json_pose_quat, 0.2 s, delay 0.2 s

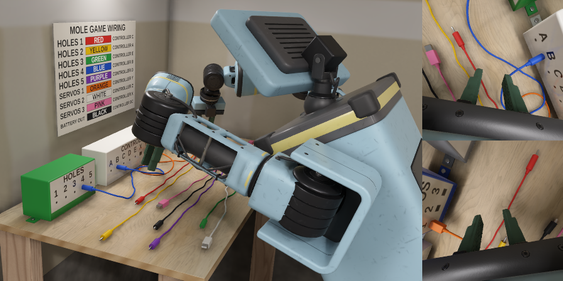R 645 -389 74, 25 -21 -94, -68 -73 -2, 34. L 583 18 73, 19 28 -94, 86 -50 2, 34. Base. Camera -98 960 506, 44 -85 -30, -88 -48 6
{"right": {"position": [0.645, -0.389, 0.074], "rotation": [0.054, 0.918, -0.361, 0.158], "gripper": 0.034}, "left": {"position": [0.583, 0.018, 0.073], "rotation": [0.074, -0.854, -0.492, -0.153], "gripper": 0.034}, "base": [0.000, 0.000, 0.000]}

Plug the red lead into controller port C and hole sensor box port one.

{"right": {"position": [0.642, -0.440, 0.066], "rotation": [0.072, 0.857, -0.491, 0.140]}, "left": {"position": [0.570, 0.044, 0.067], "rotation": [0.092, -0.775, -0.611, -0.133]}}
